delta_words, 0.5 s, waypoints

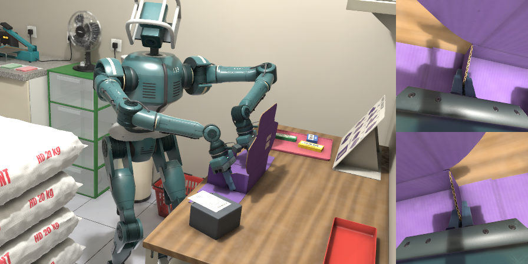R 184 708 1394, 44 87 -22, -44 0 -90, 3. L 285 697 1601, 35 92 -18, -44 0 -90, 2. Base. Camera 1569, 3 34 94, 100 -8 0

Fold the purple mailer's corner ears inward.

R right 1 down 4 away 8 cw 4 close 3 L right 15 down 1 cw 4 close 2 B500500500
